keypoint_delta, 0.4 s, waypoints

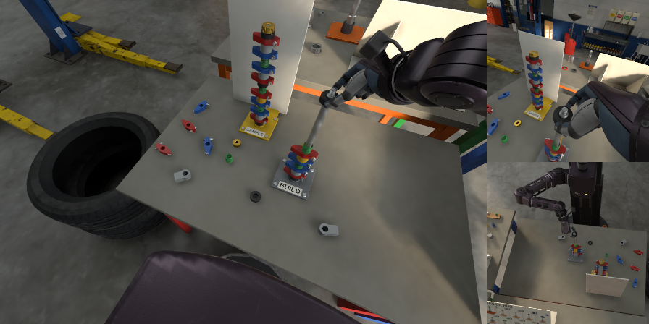R 169 268 310, -45 87 20, 40 -1 92, 17, tips 14 19 104, 13 58 105, 6 38 53, -9 36 47, -18 35 42. Base. Head 24 59. Camera 1335, 0 85 52, 100 0 0

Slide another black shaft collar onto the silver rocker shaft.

R499574501506499513494499485t502521494i503481494m500500500r500500500l500500500 B500500500
